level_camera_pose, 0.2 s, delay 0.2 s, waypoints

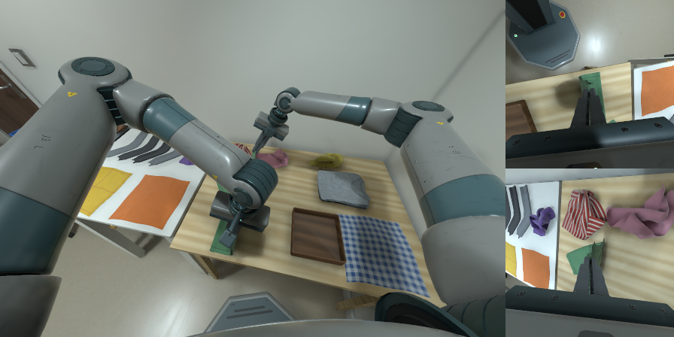R 14 489 573, -41 91 8, 89 42 -19, 4. L -65 488 201, -26 96 6, -94 -27 20, 4. Base. Camera 661, 0 73 68, 100 0 0
R503622393459591508589542481004 L484622300474596506406473520004 B500500500

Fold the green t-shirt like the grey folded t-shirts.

R514633391460591509589541482004 L494633298476597505405475520004
